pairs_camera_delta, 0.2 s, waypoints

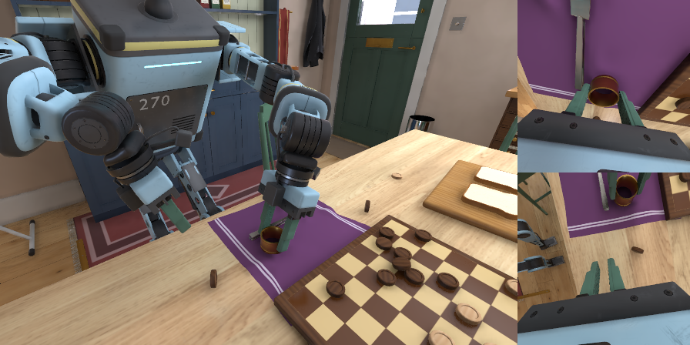R -142 89 470, 35 76 55, 59 28 -75, 16. L 29 127 516, -26 92 28, 59 38 -71, 50. Base. Camera 388, -1 -88 -48

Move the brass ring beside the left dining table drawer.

R: position x=+0 y=+0 z=+0 | L: position x=+2 y=-30 z=-14 rotation rx=+0.5 ry=+0.0 rz=-0.2 grip=-6 | base forward=+0 left=+0 turn_left=+0.0
